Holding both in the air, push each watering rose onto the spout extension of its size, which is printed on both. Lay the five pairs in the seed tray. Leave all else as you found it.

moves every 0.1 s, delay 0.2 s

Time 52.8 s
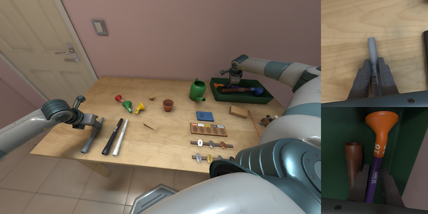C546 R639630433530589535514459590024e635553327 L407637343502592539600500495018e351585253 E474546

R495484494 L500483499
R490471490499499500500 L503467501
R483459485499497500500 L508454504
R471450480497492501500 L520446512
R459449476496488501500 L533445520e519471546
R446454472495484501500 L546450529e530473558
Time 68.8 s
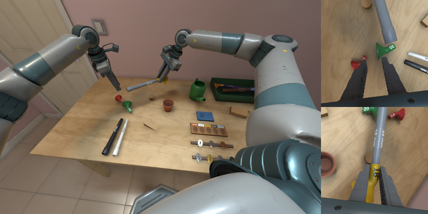C546 R499595402456589509456470585021e603537353 L436597380509598516532512406033e387553299 E474546

R557492503487545496500e522494484 L517550531491536537500
R556492503488545496500 L520537527492527528500
R556493503489546497500 L516525519495518519500
R555494502491546497500 L509514510498510511500
R555494502492546498500
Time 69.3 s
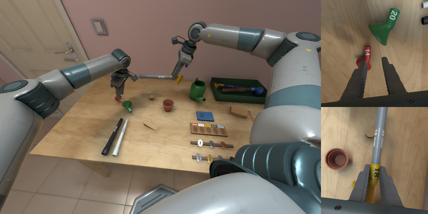C546 R521592403468594514513490599021e613534346 L433618388466593514475505403033e407554309 E474546

R555495502493547498500 L501502501500502502500
R556496503494547499500 L501500500
R557498503496547499500e519504484
R557498503497547500500e519503483
R557499502498547500500
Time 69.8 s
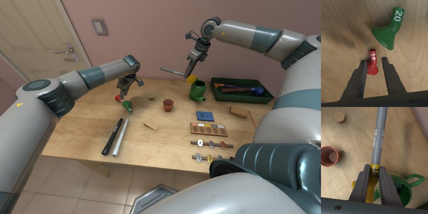C546 R543591405481596519570499572021e622535339 L436622392459590515466500406033e415556311 E474546

R556499502499547501500
R556500503501547501500
R556501503502547501500
R556502503503547502500
R556503503504547502500
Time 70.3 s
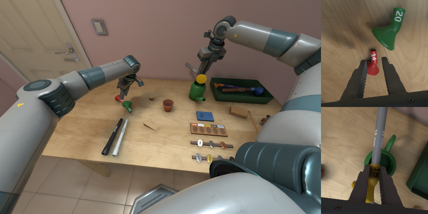C546 R566591407494597524599502515021e630538332 L436622392459590515466500406033e415556311 E474546

R556504503506547503500
R556506502507547503500
R556508502508547503500
R555510502509546504500
R554513503511546504500
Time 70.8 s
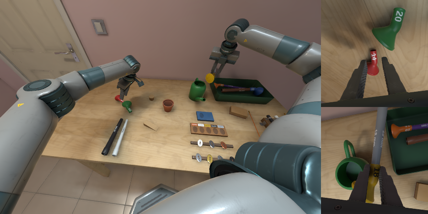C546 R588593409508596529588507453021e636544325 L436622392459590515466500406033e415556311 E474546

R552516502512545504500
R550520502513545505500
R546525502514544505500
R539530501515543505500
R532534501515540505500
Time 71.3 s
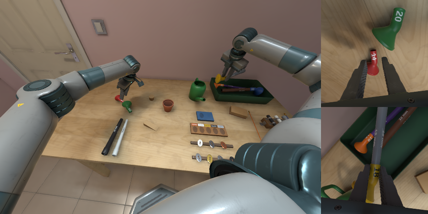C546 R609599410522592532543521412021e641550318 L435622392459590515466500406033e415556311 E474546

R522530500513532504500
R514524499509523503500
R507515498506513502500
hold
hold
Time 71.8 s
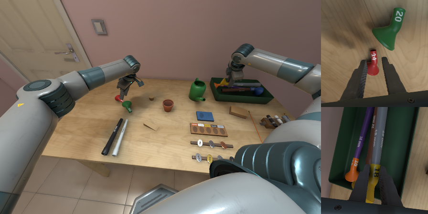C546 R621611411533588535494538408021e644554315 L435622392459590515466500406033e414556311 E474546

hold
hold
hold
R498505498500501500500 L498504500
R498513497 L495510501
R499526498 L491521503500501500500
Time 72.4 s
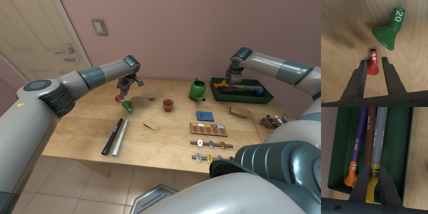C546 R622613411534587535489541409021e644554314 L435622392459590515466500406033e414556311 E474546

R501536500 L487529504
R504541502 L485532505
R505539504 L486530504
R505530503 L489523503
R504520502 L492515501
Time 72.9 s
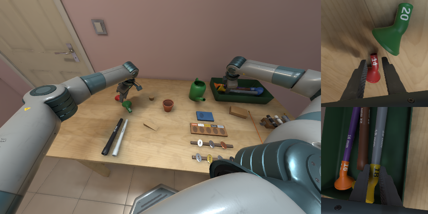C546 R623626411534587535488541409021e643555315 L431631394459590515466500406033e414561311 E474546

L495507500
R500503500501500501510 L498503499500500500467
R500500499500500500507
R500499499500500500500
hold
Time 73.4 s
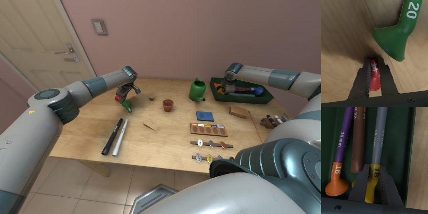C546 R624633412534587535488541410030e643555316 L429637395459590515466500406017e414564311 E474546

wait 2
R499497498 L500498498
R497492496 L500492498
R495484494 L500484499
R489469489500498500500 L501471499500502497500
R482456485499496500500 L503462499500505494500
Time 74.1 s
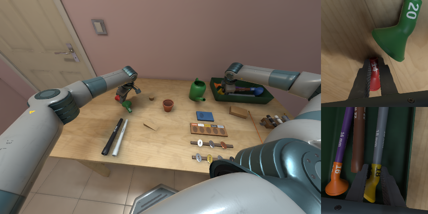C546 R624632412534587535488541409028e643555316 L429636394459590515466499406017e415564311 E474546

R472446479497492499500 L509457500499511486500
R461442475496488498500 L516458500498517479500
R449445471495485497500 L524461502499522472500
R440451468494483496500 L530465502500525468500
R433459465494482496500 L536466503502527466500
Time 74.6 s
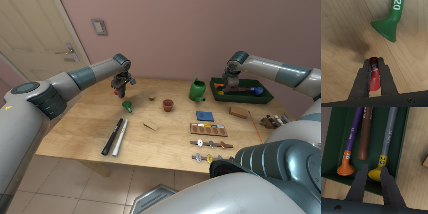C546 R614614406531588536497539408028e644555313 L432622395475595517454504411017e408557310 E474546

R428466463494481496500 L539467503504527466500
R425472462494481496500e479480529 L540468503506527467500
R423476462494481496500e473475535 L537469502508525468500
R421480463494481496500e468471539 L531473502508521473500
R420483464494480496500e462471542 L522479501507515480500
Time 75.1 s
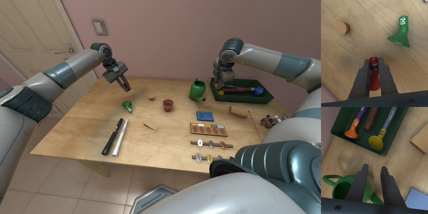C546 R587600392527589537522532408028e640551320 L447610397525595520433532433017e398558305 E474546

R418486466495480496500e455469545 L513486500504509488500
R417489468495480496500e447467547
R415491471495481497500e440468548 L503496499501502497500
R414493473495481497500e433469547
R413495472495481497500e428469544
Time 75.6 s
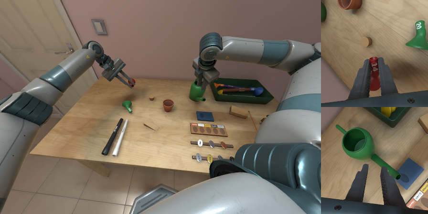C546 R556594380522590538547524415028e626539336 L455603397549585520432551447017e396563304 E474546

R414497470496481497497
R416498466496481497500
R418500462497481497500e417479531
R421502458497481497500e415480525
R423504454497481497500e413483520
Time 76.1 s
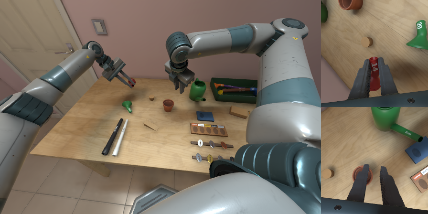C546 R523592369517591538569517429025e598527353 L455603397550584520433552448017e396563304 E474546

R425506451497481496500e411487516
R426508450497480496500e409491510
R426511452497480496500e410496506
R425514454497480497500e409502500
R424518457498480497500e410507496
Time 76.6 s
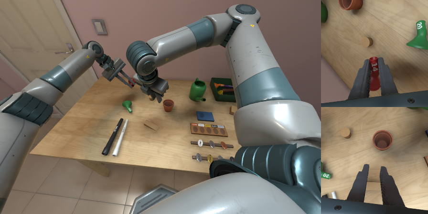C546 R493594351512591539585510449025e563519361 L455603397550584520433552448017e396563304 E474546

R424522461498480497500e413513492
R425529465499480497500e417520489
R429536469499480497500e425527488
R438545477499481497500e437534489
R451551485499483497500e450538491
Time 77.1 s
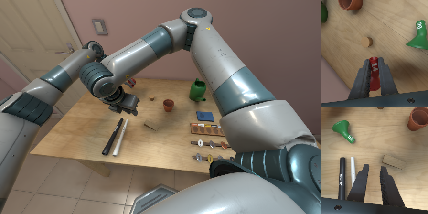C546 R463603336507592539596504473025e528521359 L455603397550584520433552448017e397563304 E474546

R467547493499487498500
R481537498500491499500
R491523501
R497512500500497501500
hold
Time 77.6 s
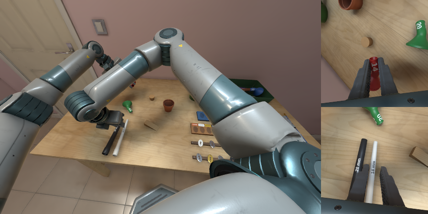C546 R447620331504592539600499492025e508533356 L455603397550584520433552448017e397563304 E474546

hold
hold
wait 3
R501499500 L502499499
hold
hold
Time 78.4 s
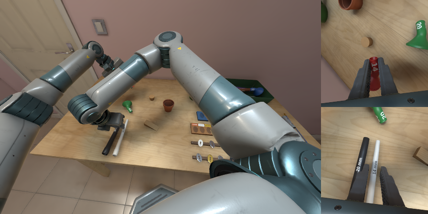C546 R446622332502592539600500494025e508536356 L455603397550584520433552448017e397563304 E474546

hold
hold
R501505501
R501511503
R502521507
R501529511
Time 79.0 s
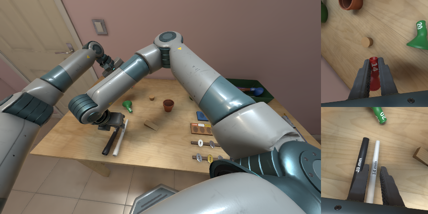C546 R447623332502592539600500494025e508536356 L456603397550584520433552448017e397563304 E474546

R502532512
R501530512
R502522509
R501515506
R501508503
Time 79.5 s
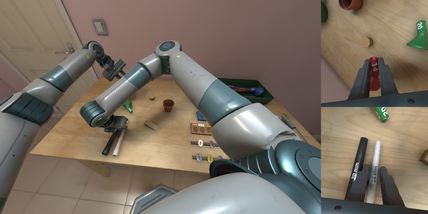C546 R447634336502592539600500494025e509543358 L456603397550584520433552448017e397563304 E474546

hold
hold
hold
R500499499500500500475
hold
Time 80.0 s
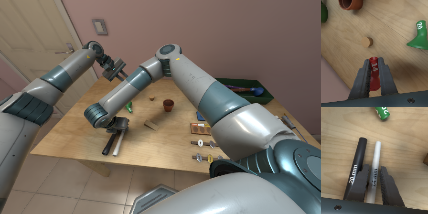C546 R447637338502592539600500494025e510546359 L456603397550584520433552448017e397563304 E474546

hold
hold
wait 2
R501492499
R501484500500499501500e505488501
R504469503498496502500e520477506
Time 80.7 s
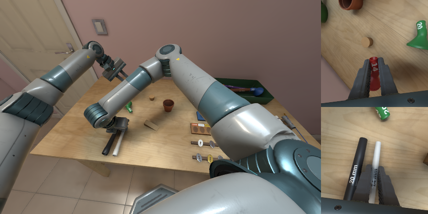C546 R447637338502592539600500494015e510547358 L456603397550584520433552448017e397563304 E474546

R509456508496492505500e538470510 L502498498
R518448516493487508500 L505497496
R527446524491483510500 L511495494501499501500
R535449532491480512500 L518493489
R541453537491478513500 L523491483502500501500
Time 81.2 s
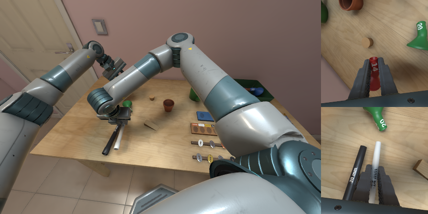C546 R450623341494594534600506503015e520538361 L456603397550584520433552448017e397563304 E474546

R544456540492478514500e623500502 L524491479501500501500
R546459541493478515500e620507492 L522491477501500501500
R545460540494479515500e611510484 L518493479
R543463538495480515500 L513495482
R535468532496483513500 L508496487
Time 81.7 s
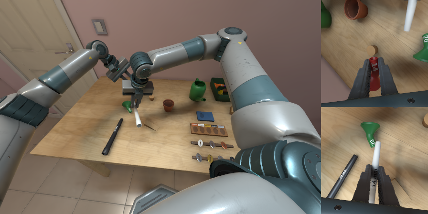C546 R466606356469593517592525530015e564534365 L464600390548585522432552448017e394563302 E474546

R526475524497488510500 L505498491
R515484514498492506500 L502498494
hold
hold
hold
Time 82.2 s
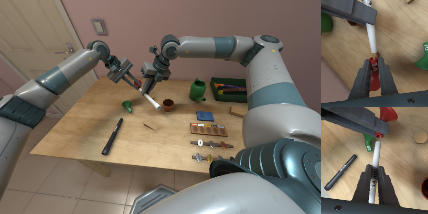C546 R478595367453588505580540545015e593539358 L467599387548585522432552448017e391563301 E474546

hold
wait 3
R499499498 L499499498
R498499497
hold
R499499498 L499499499
